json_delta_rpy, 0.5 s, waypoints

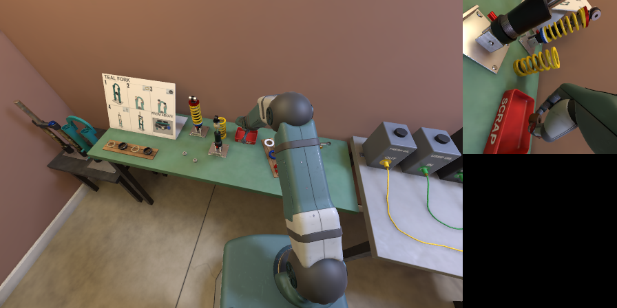R 731 127 71, 34 -35 -87, 71 70 0, 9, tips 16 32 124, 15 66 125, 7 45 63. Base. Camera 14 176 798, 60 3 -80, 4 -100 0

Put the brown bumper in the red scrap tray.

{"arm": {"position": {"x": 2.1, "y": -1.9, "z": -12.0}, "rotation": {"roll": -0.2, "pitch": -0.1, "yaw": -0.7}, "grip": 0.00, "thumb": {"thumb_x": 0.6, "thumb_y": 9.7, "thumb_z": -2.9}, "index": {"index_x": 1.6, "index_y": -10.9, "index_z": -2.9}, "middle": {"middle_x": 0.0, "middle_y": 0.0, "middle_z": -0.1}}, "base": {"forward": -0.1, "left": 0.0, "turn_left": 0.0}}
